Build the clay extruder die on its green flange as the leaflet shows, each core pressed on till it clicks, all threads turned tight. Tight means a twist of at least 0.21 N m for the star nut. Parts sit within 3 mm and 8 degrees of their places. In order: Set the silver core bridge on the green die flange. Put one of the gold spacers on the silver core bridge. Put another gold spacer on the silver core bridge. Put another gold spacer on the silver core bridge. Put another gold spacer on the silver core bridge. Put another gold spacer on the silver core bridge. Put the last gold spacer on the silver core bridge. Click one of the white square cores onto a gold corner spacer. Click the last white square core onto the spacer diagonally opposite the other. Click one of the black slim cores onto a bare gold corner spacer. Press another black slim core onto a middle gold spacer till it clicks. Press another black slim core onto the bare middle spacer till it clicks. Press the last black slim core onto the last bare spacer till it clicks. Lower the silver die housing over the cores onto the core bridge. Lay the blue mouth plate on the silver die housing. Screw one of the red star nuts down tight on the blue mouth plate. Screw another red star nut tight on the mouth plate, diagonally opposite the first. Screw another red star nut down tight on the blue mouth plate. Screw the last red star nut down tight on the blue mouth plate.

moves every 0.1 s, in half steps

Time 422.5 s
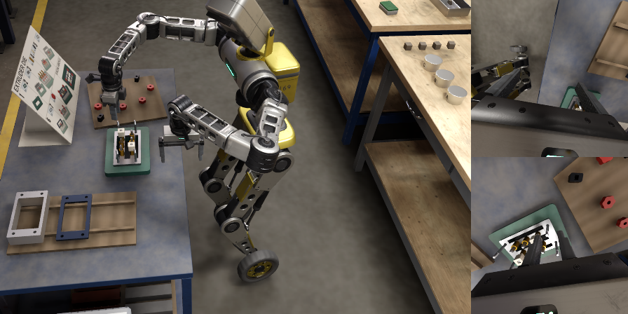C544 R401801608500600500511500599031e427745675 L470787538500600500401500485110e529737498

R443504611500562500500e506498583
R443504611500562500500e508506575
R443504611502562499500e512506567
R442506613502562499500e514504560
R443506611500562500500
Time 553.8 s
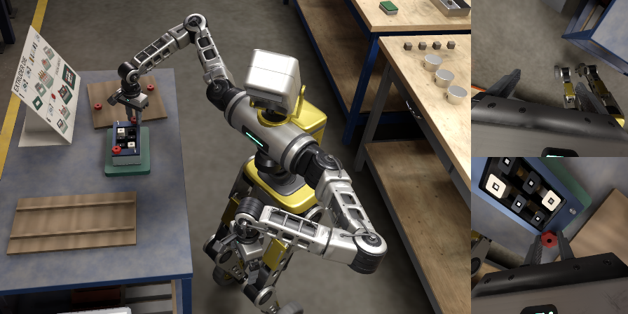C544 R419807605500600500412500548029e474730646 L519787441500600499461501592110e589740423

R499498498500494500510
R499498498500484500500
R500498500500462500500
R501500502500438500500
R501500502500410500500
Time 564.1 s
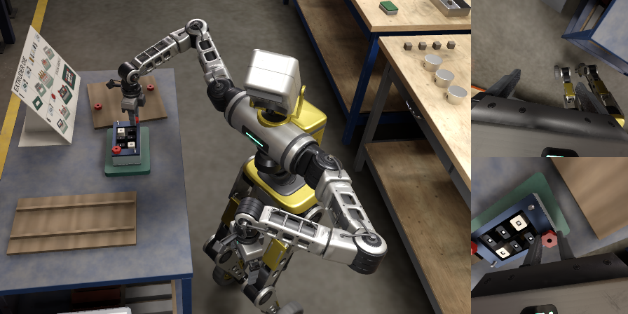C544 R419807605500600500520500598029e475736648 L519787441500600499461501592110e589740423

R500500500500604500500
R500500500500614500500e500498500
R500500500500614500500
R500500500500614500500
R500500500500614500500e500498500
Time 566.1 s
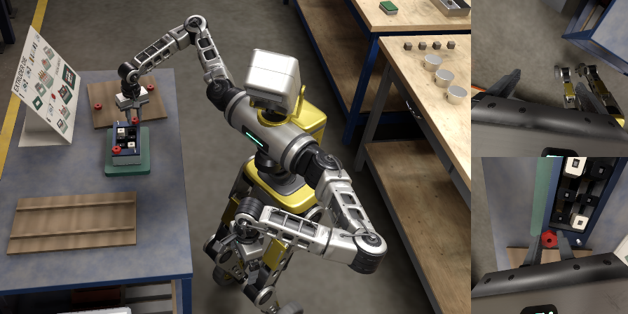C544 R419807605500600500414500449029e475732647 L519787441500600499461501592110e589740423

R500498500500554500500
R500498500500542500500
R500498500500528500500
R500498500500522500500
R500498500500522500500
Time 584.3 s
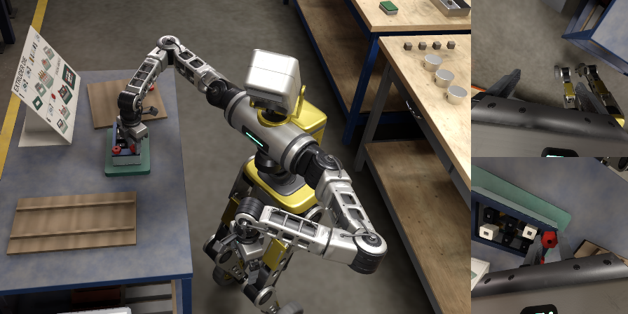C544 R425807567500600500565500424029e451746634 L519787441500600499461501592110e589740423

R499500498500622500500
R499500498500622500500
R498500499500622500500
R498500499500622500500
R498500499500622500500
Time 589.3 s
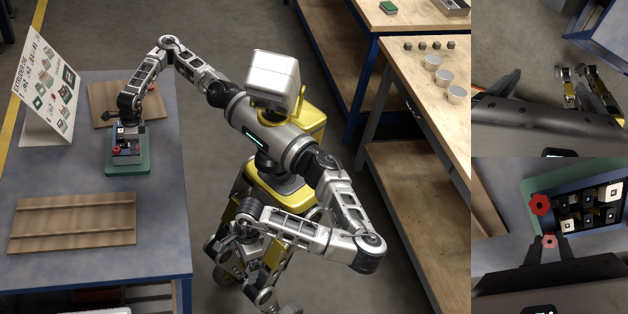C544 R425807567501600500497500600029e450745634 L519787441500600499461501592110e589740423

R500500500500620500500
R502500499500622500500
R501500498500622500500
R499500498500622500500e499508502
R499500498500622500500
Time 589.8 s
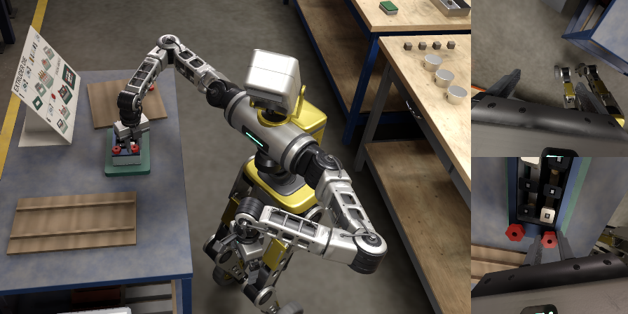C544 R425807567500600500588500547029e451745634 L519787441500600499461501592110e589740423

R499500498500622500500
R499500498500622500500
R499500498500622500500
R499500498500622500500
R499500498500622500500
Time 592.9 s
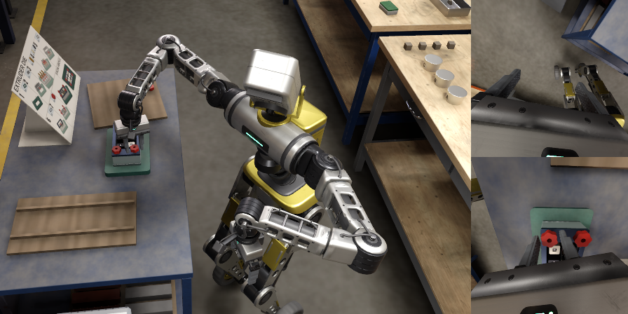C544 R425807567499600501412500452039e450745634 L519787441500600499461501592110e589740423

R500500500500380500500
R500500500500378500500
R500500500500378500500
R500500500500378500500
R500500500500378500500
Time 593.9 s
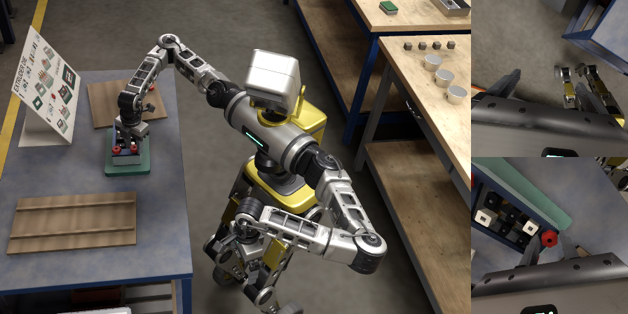C544 R425807567500600500587500451039e451745634 L519787441500600499461501592110e589740423

R500500500500378500500
R500500500500378500500
R501500502500378500500
R500500500500378500500
R500500500500378500500
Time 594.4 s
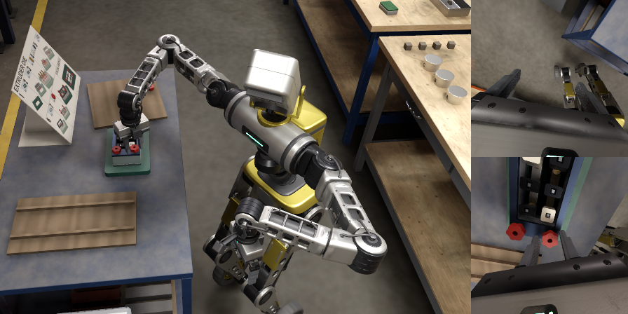C544 R425807567500600499575500566039e451745634 L519787441500600499461501592110e589740423

R500500500502378499500
R500500500502378499500
R500500500500378500500
R500500500500378500500
R500500500500386500500
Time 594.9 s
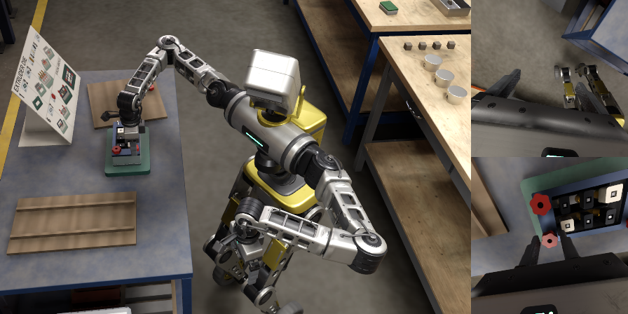C544 R425807567500600500473500596039e450746634 L519787441500600499461501592110e589740423

R500500500500428500500
R500500500500472500500
hold
hold
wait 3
R500502500
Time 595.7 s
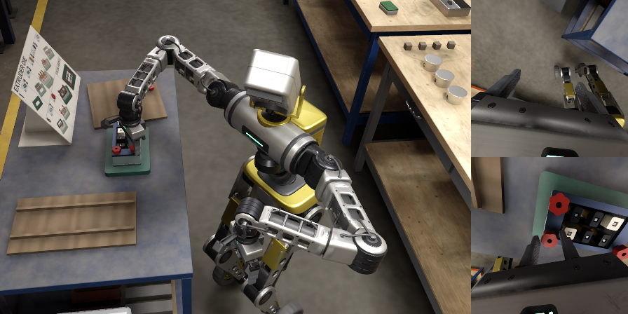C544 R425807567500600500444500583039e450746634 L519787441500600499461501592110e589740423

hold
hold
hold
R500500500500506500461
R500500500500516500500
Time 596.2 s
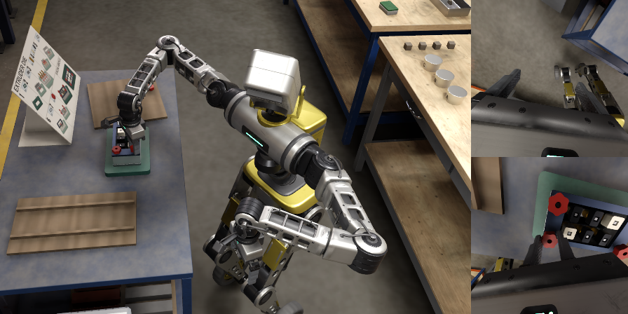C544 R425807567500600500446500584029e450746634 L519787441500600499461501592110e589740423

R500500500500538500500
R500500500500562500500
R500500500500590500500
R500500500500610500500
R500500500500620500500
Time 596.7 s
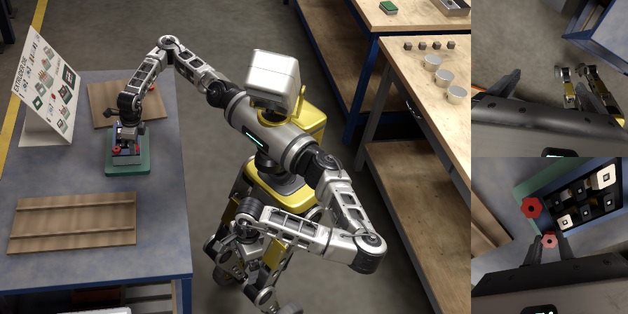C544 R425807567501600500518500598029e450746634 L519787441500600499461501592110e589740423

R500500500500622500500
R499500498500622500500
R499498498500622500500
R499498498500622500500
R499498498500622500500
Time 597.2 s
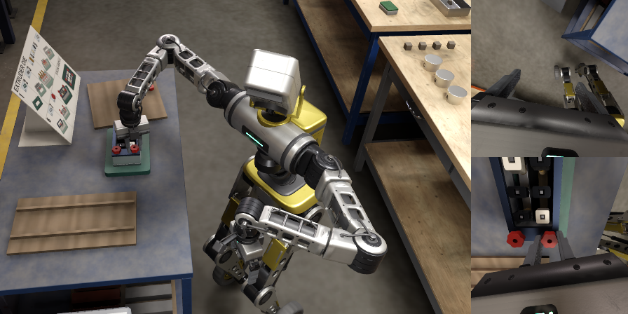C544 R425807567500600500596500526029e451745634 L519787441500600499461501592110e589740423

R499498498500622500500
R499498498500622500500
R499498498500622500500
R499498498500622500500e498510501
R498498499500622500500
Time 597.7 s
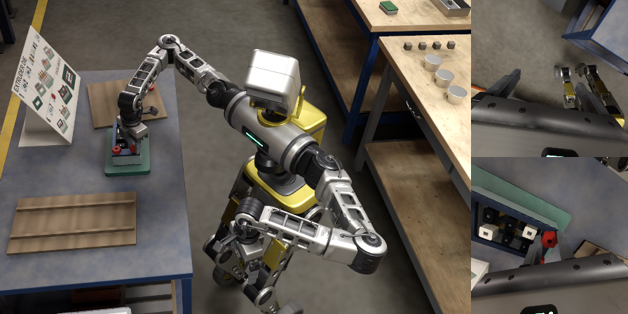C544 R425807567500600499566500425029e451745634 L519787441500600499461501592110e589740423

R498498499500622500500
R498498499500622500500
R498498499500622500500
R498498499502624499500
R498498501502624499500
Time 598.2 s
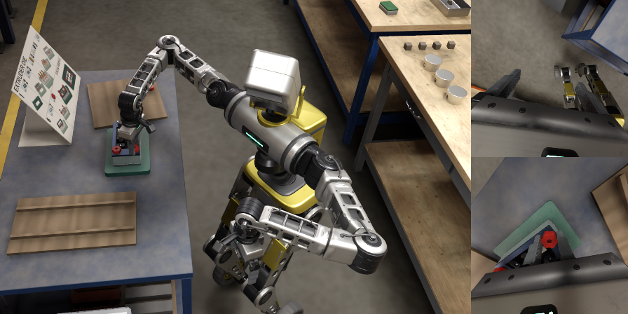C544 R425807567500600500460500408029e451746634 L519787441500600499461501592110e589740423

R498498501500622500500
R498498501500622500500
R498498501500622500500
R498498501500614500500
R498498501500572500500
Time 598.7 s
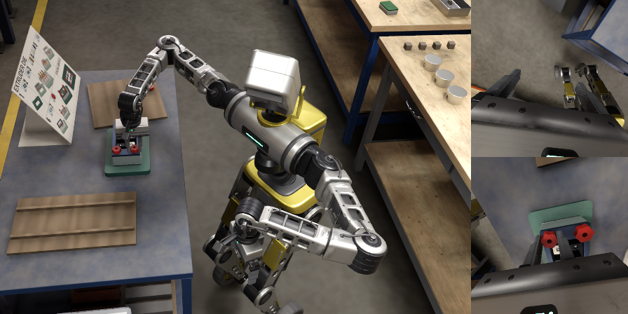C544 R425807567500600500401500490029e451746634 L519787441500600499461501592110e589740423

R498498501500528500500
hold
hold
R500498500500494500510
R500498500500484500500
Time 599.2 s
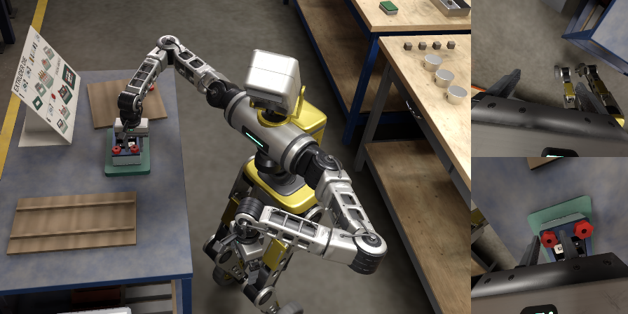C544 R425807567500600500400500492039e451746634 L519787441500600499461501592110e589740423

R500498500499462498500
R500500500500438500500
R500500500500410500500
R500500500500390500500
R500500500500380500500
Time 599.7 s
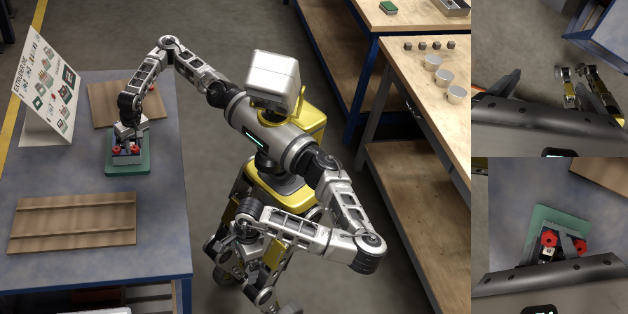C544 R425807567500600500432500427039e451746634 L519787441500600499461501592110e589740423

R500500500500378500500
R500500500500378500500
R500500500500378500500
R500500500500378500500
R500500500500378500500
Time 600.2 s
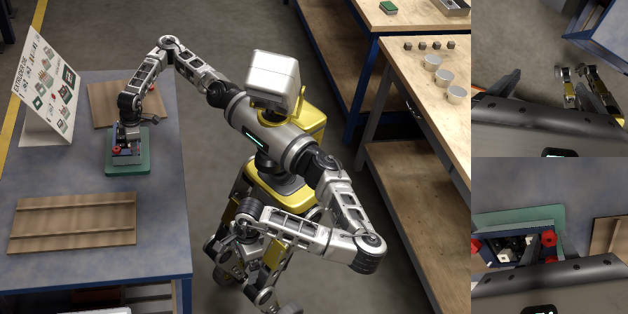C544 R425807567500600500537500407039e451746634 L519787441500600499461501592110e589740423

R500500500500378500500
R500500500500378500500
R500500500500378500500
R500500500500378500500
R500500500498378501500
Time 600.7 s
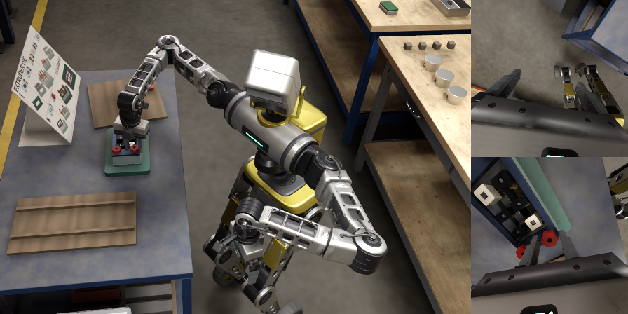C544 R425807567500600500600500493039e450745634 L519787441500600499461501592110e589740423

R500500500498378501500
R502500499500380500500
R500500500500380500500
R500500500500378500500
R500500500500378500500
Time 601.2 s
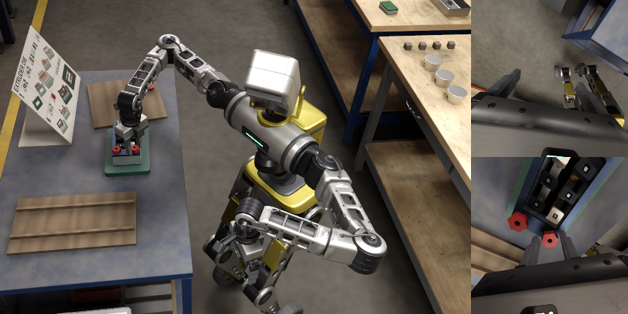C544 R425807567500600499550500586039e451745634 L519787441500600499461501592110e589740423

R500500500500378500500
R500500500500378500500
R500500500502378499500
R500500500502386499500
R500500500500428500500
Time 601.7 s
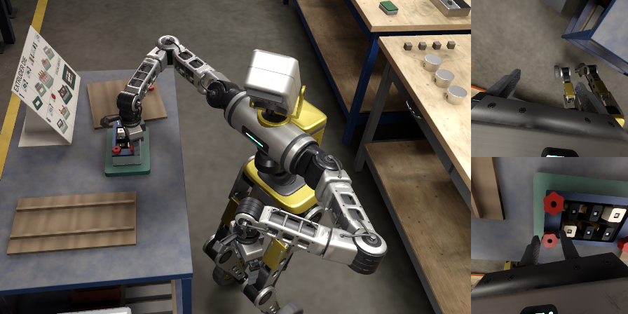C544 R425807567501600500449500586039e450746634 L519787441500600499461501592110e589740423

R501500502500472500500
R501500502500496500500
R500500500
R500500500500502500461
R500500500500506500500
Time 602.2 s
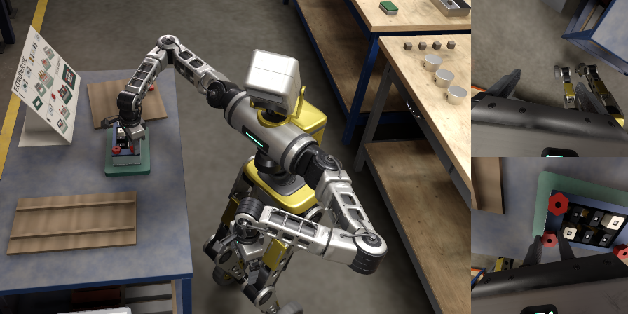C544 R425807567501600500445500584029e450745634 L519787441500600499461501592110e589740423

R500500500500514500500
R500500500500536500500
R500500500500562500500
R500500500500586500500
R500500500500604500500e498506501
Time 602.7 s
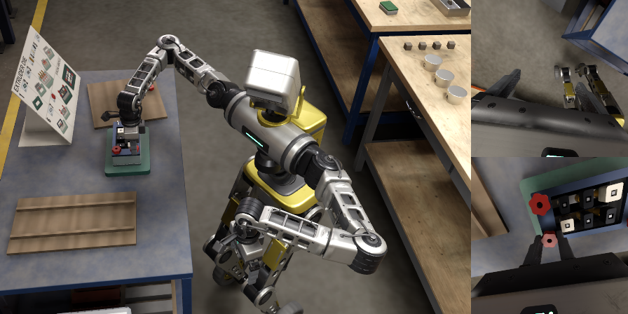C544 R425807567501600500495500600029e451745634 L519787441500600499461501592110e589740423

R500500500500612500500
R500500500500612500500
R500500500500614500500
R499500498500614500500
R499500498500614500500
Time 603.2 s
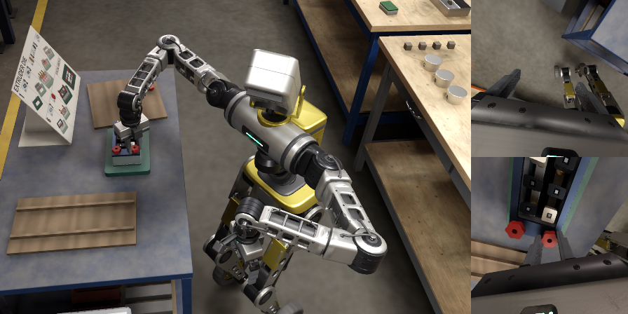C544 R425807567500600499578500563029e451745634 L519787441500600499461501592110e589740423

R499500498500614500500
R499500498500614500500
R499500498500612500500
R499500498500612500500
R499500498500614500500
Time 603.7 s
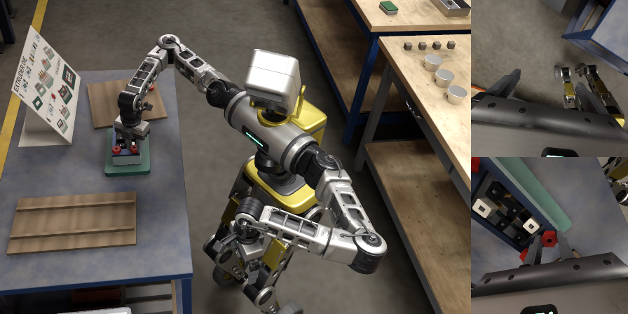C544 R425807567500600499589500455029e451745634 L519787441500600499461501592110e589740423

R499500498500614500500
R498500499500614500500
R498498499500614500500
R498498499500614500500
R498498499500614500500
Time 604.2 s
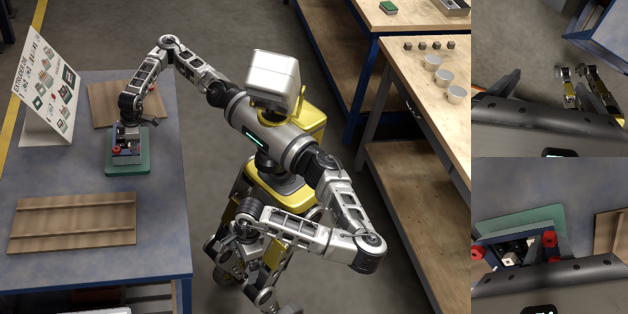C544 R425807567499600500506500400029e451745634 L519787441500600499461501592110e589740423

R498498499500610500500
R498498501500590500500
R498498501500568500500
R498498501500556500500
R498498501500554500500
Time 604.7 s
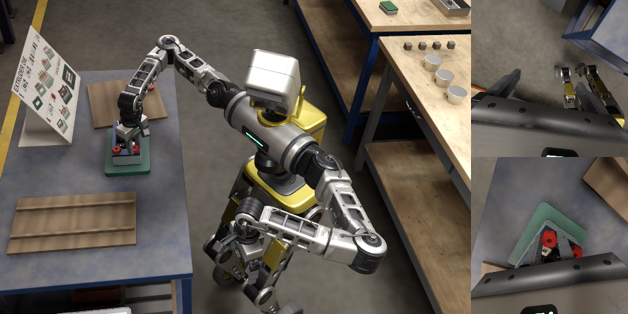C544 R425807567500600500440500420029e451745634 L519787441500600499461501592110e589740423

R498498501500554500500
R498498501500552500500
R498498501500534500500
R498498501500516500500
hold
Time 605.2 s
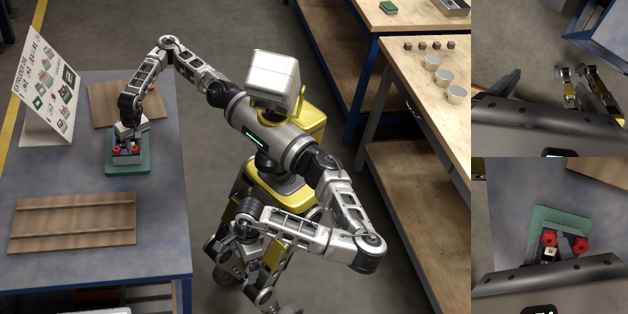C544 R425807567500600500420500440029e450745634 L519787441500600499461501592110e589740423

hold
R498498501500502500513
hold
hold
hold
R502498499
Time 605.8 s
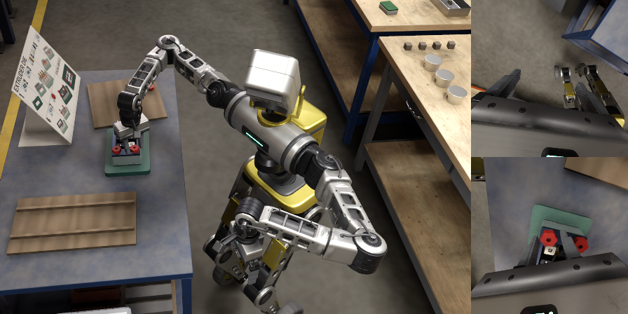C544 R425807567500600500419500441042e450745634 L519787441500600499461501592110e589740423

R501478504500498500500
R501458512500494500500e510488508
R499458535500482500500
R499470565500468500500
R499486594500454500500
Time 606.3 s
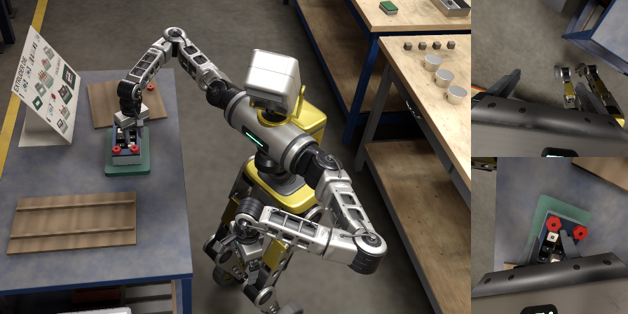C544 R425799575500600501427500431042e457737639 L519787441500600499461501592110e589740423

R498498613500444500500
R496504621500440500500
R497504623500438500500e583466523
R498504623500436500500e574484519
R498504621500436500500e565494517
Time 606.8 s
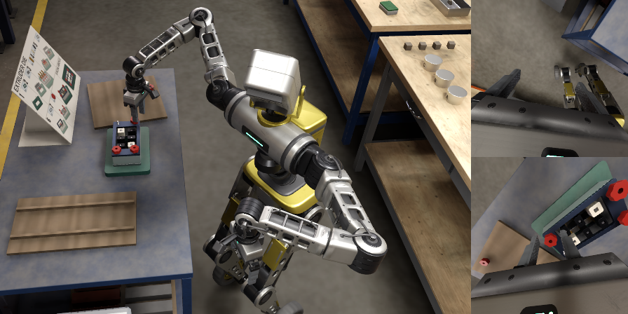C544 R424800606499600500473499404042e481723646 L519787441500600499461501592110e589740423

R498504621502438499500e554500514
R496504621502438499500e542506511
R497504623502438499500e536512511
R498504623500438500500e528518511
R498504621500436500500e517522510
